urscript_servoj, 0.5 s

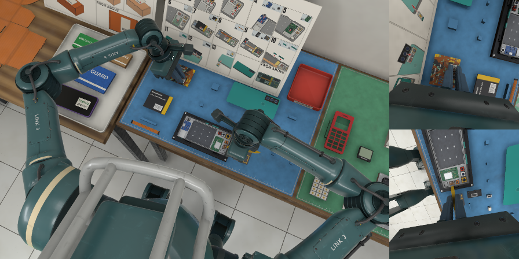R joints 84 34 -83 118 88 -91 -7, 369 -75 62, -1 7 -100, 100 0 -1, 7. L joints 80 44 -83 87 -80 75 -50, 519 168 32, 0 -38 -92, -100 -1 0, 7. Torso joints 318. Base. Camera 128 -62 949, 26 12 -96, 40 -92 -1
servoj([1.4589, 0.5876, -1.4512, 2.0548, 1.5301, -1.5951, -0.1136]) # right
rq_move(239) # right
servoj([1.3883, 0.7761, -1.4471, 1.5128, -1.4021, 1.3024, -0.8781]) # left
rq_move(238) # left
set_torso([0.318])
set_base([0.000, 0.000, 0.0000])

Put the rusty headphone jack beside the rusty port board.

rq_move(255) # right
servoj([1.3857, 0.7787, -1.4476, 1.5154, -1.4040, 1.2998, -0.8788]) # left
rq_move(212) # left
set_base([0.000, 0.000, -0.0001])
